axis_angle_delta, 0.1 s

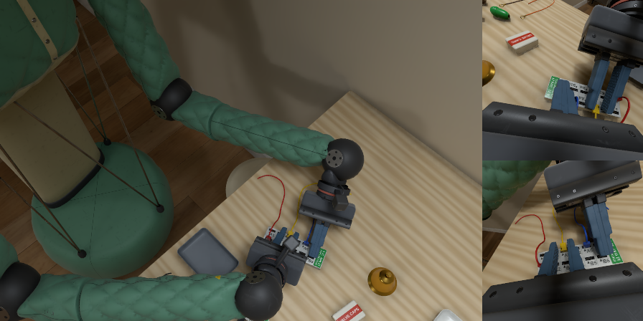R 759 95 32, -18 80 -57, 97 22 0, 18. L 822 101 29, 25 -78 -57, -95 -30 0, 0. Camera 904 -237 1025, -30 37 -88, 80 61 -2

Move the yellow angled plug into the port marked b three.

right position: 0.1 0.0 -0.1; rotation: 0.13 0.78 -0.61 0.1
left position: 0.0 -0.1 -0.5; rotation: 0.70 0.71 0.03 0.5
